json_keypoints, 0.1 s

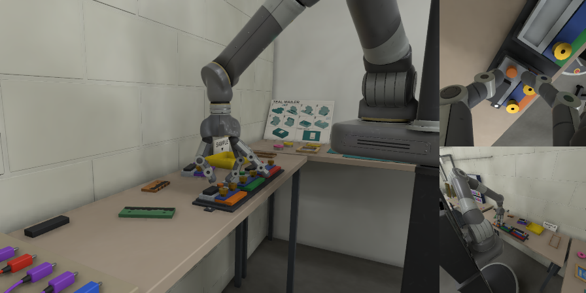R 398 334 862, -1 -2 -100, -74 -68 2, 25, tips 0 -25 176, 30 124 157, 0 23 178, -30 125 157. Base. Camera -129 963 1085, 64 -75 -17, -76 -65 1
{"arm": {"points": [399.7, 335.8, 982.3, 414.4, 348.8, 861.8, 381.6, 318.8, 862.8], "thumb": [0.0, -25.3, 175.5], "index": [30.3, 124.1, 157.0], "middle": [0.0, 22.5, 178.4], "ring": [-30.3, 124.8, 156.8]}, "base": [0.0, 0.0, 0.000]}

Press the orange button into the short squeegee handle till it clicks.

{"arm": {"points": [399.7, 336.1, 981.1, 411.1, 345.9, 860.8, 385.0, 322.1, 861.5], "thumb": [0.0, -21.8, 175.5], "index": [30.3, 124.0, 157.0], "middle": [0.0, 17.3, 177.6], "ring": [-30.3, 124.7, 157.2]}, "base": [-0.1, 0.0, 0.000]}
